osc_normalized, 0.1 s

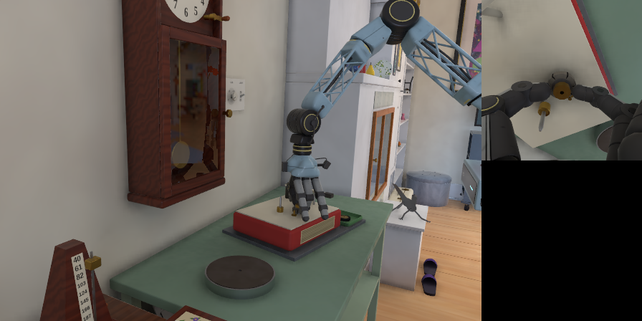R 648 200 849, -1 0 -100, -64 77 1, 29, tips 0 -27 158, 30 120 161, 0 25 160, -30 119 162. Camera 333 1314 1220, 42 -89 -19, -90 -43 2

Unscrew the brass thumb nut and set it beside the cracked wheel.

[0.000, 0.001, -0.002, -0.003, -0.001, -0.291, 0.62, 0.000, 0.000, 0.000, 0.000, 0.005, -0.006, 0.000, 0.000, 0.000, 0.000, 0.000, 0.000]
